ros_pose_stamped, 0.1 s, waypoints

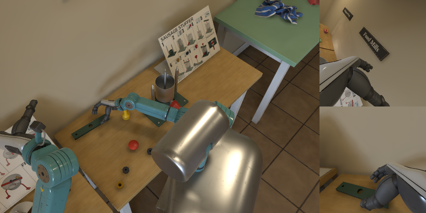R 648 -253 822, 34 63 -70, 88 -48 -1, 60, tips 15 9 125, 23 85 126, 6 83 125. L 541 132 1467, 64 -76 -11, -75 -65 14, 96, tips 15 12 123, 21 -106 124, 4 -106 125. Base. Camera 44 336 2048, 23 -52 -82, -92 -40 0
right_pose: {position: {x: 0.6483, y: -0.2532, z: 0.8220}, orientation: {x: -0.793, y: -0.468, z: -0.334, w: 0.202}}
right_gripper: {position: 0.0605}
right_thumb: {thumb_x: 0.0149, thumb_y: 0.0088, thumb_z: 0.1249}
right_index: {index_x: 0.0232, index_y: 0.0851, index_z: 0.1257}
right_middle: {middle_x: 0.0062, middle_y: 0.0834, middle_z: 0.1250}
left_pose: {position: {x: 0.5406, y: 0.1316, z: 1.4674}, orientation: {x: 0.696, y: -0.266, z: 0.584, w: 0.323}}
left_gripper: {position: 0.0960}
left_thumb: {thumb_x: 0.0151, thumb_y: 0.0119, thumb_z: 0.1231}
left_index: {index_x: 0.0212, index_y: -0.1056, index_z: 0.1243}
left_middle: {middle_x: 0.0041, middle_y: -0.1062, middle_z: 0.1253}
base: {forward: 0.0000, left: 0.0000, turn_left: 0.000}

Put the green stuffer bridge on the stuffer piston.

right_pose: {position: {x: 0.6481, y: -0.2527, z: 0.8213}, orientation: {x: -0.792, y: -0.466, z: -0.339, w: 0.201}}
right_gripper: {position: 0.0637}
right_thumb: {thumb_x: 0.0149, thumb_y: 0.0001, thumb_z: 0.1248}
right_index: {index_x: 0.0204, index_y: 0.0949, index_z: 0.1257}
right_middle: {middle_x: 0.0053, middle_y: 0.0657, middle_z: 0.1145}
left_pose: {position: {x: 0.5410, y: 0.1311, z: 1.4666}, orientation: {x: 0.695, y: -0.265, z: 0.585, w: 0.323}}
base: {forward: 0.0000, left: 0.0004, turn_left: 0.000}
